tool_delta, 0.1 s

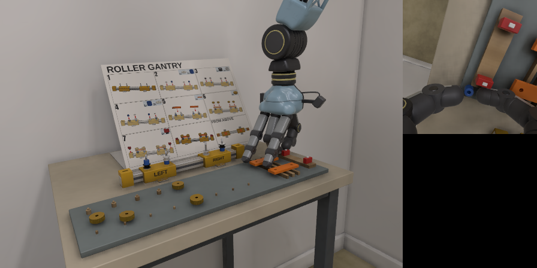R 203 251 736, 1 100 0, -69 1 -73, 15, tips 0 -20 158, 30 124 157, 0 18 160, -30 122 159. Camera 272, -1 26 97, 100 5 0

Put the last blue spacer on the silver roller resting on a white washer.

R500500500500500500491t500505500i500500500m500495500r500503498
